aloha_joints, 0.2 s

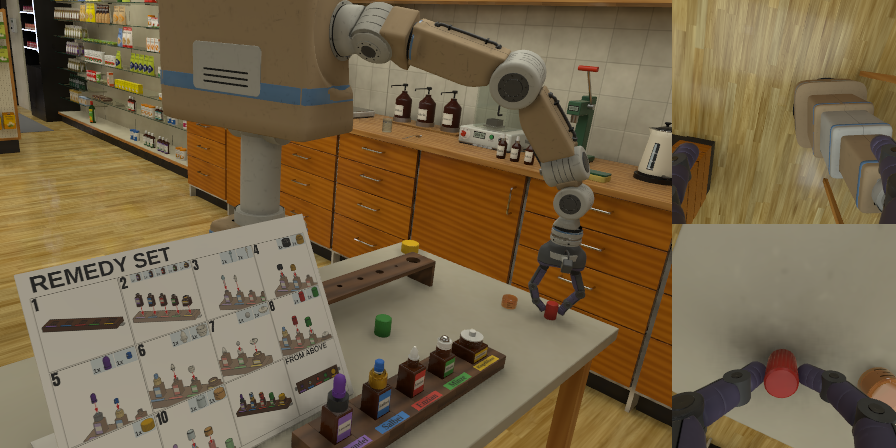R joints 46 79 -118 57 -19 24 -16, 129 -698 27, 0 0 -100, -24 97 0, 21, tips 0 -21 146, 0 17 147. L joints -26 147 34 115 -59 40 -113, 344 323 418, 0 0 -100, 0 -100 0, 126, tips 0 75 146, 0 -74 147. Torso joints 689. Base. Camera -1019 -835 547, 81 48 -33, 53 -85 6
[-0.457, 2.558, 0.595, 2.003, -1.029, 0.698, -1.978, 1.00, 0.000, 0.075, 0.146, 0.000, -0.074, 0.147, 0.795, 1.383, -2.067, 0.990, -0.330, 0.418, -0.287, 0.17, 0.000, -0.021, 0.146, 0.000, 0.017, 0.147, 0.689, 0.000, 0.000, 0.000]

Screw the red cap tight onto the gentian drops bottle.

[-0.457, 2.557, 0.595, 2.003, -1.029, 0.698, -1.978, 1.00, 0.000, 0.075, 0.146, 0.000, -0.074, 0.147, 0.806, 1.394, -2.066, 1.006, -0.341, 0.409, -0.295, 0.03, 0.000, -0.005, 0.139, 0.000, -0.007, 0.136, 0.689, 0.000, 0.000, 0.000]
